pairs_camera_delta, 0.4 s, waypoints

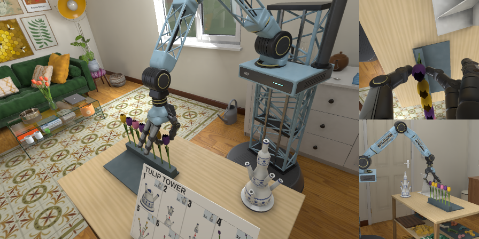R -62 85 875, 9 85 52, -83 35 -43, 29, tips 0 -27 175, 30 108 170, 0 25 177, -30 109 169. Base. Camera 776, -11 -83 -54

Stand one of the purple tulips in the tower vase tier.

position x=-1 y=-5 z=-2 grip=-15 thumb thumb_x=+0 thumb_y=+15 thumb_z=-5 index index_x=+0 index_y=-9 index_z=+5 middle middle_x=+0 middle_y=-22 middle_z=-8 ring ring_x=+0 ring_y=-11 ring_z=+6
